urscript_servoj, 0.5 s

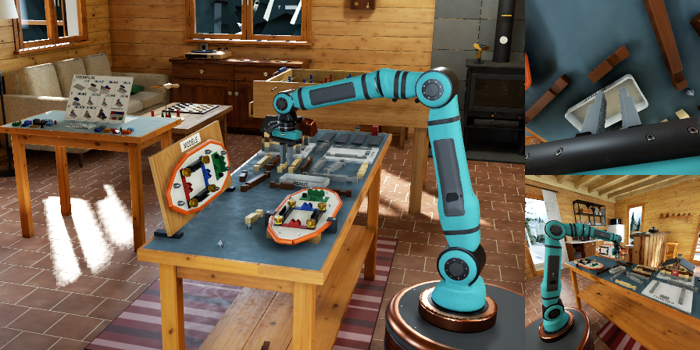R joints 36 8 97 0 75 102, 605 -392 101, 0 0 -100, 66 -75 0, 20. Base. Camera 965 1904 735, -11 -95 -28, -99 12 0
servoj([0.6267, 0.1359, 1.6921, 0.0059, 1.3097, 1.7864])
rq_move(209)
set_base([0.000, 0.000, 0.0000])

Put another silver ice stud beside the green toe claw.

servoj([0.7410, 0.3470, 1.4290, 0.0010, 1.3590, 2.4234])
set_base([0.000, 0.000, -0.0002])
